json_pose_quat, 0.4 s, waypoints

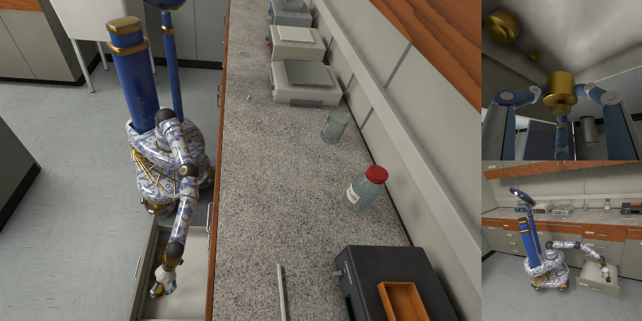R 587 -463 139, 8 -49 -87, 92 -31 25, 45, tips 0 -33 146, 26 15 147, -24 14 146. Camera 987 -502 1402, -42 51 -75, 71 70 8
{"arm": {"position": [0.587, -0.463, 0.139], "rotation": [0.234, 0.800, 0.541, -0.111], "gripper": 0.045, "thumb": [0.000, -0.033, 0.146], "index": [0.026, 0.015, 0.147], "middle": [-0.024, 0.014, 0.146]}}

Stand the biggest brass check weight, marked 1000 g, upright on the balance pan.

{"arm": {"position": [0.588, -0.462, 0.178], "gripper": 0.030, "thumb": [0.000, -0.006, 0.135], "index": [-0.009, -0.005, 0.124], "middle": [0.010, -0.005, 0.124]}}
